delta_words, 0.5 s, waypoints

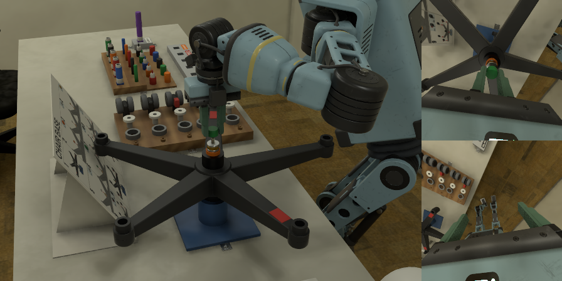R 174 349 1695, 0 100 0, 51 0 86, 110. L 3 577 1009, 0 100 0, 95 0 30, 24. Base. Camera 803, 0 52 86, 100 0 0

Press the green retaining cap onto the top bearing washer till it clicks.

R right 0 L right 1 down 15 near 2 tipaway 0 close 12 B500500500
